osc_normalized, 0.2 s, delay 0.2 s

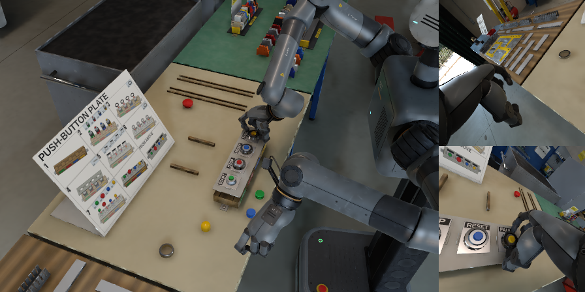R 483 -40 67, 2 0 -100, 73 -68 1, 26, tips 17 17 107, 27 75 109, 6 44 75, -13 40 66. L 440 427 150, 0 1 -100, -58 -82 0, 29, tips 17 -15 108, 27 -77 109, 6 -44 75, -13 -40 67. Base. Camera 455 949 991, 10 -70 -71, -99 -14 0

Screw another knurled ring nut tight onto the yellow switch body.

[0.012, 0.004, -0.001, -0.003, 0.002, 0.640, 0.47, 0.000, 0.000, 0.000, 0.000, 0.000, 0.000, 0.000, 0.000, 0.000, 0.000, 0.000, 0.000, 0.000, 0.000, 0.000, 0.000, 0.000, 0.000, 0.41, 0.000, 0.000, 0.000, 0.000, 0.000, 0.000, 0.000, 0.000, 0.000, 0.000, 0.000, 0.000, 0.000, 0.000, 0.000]
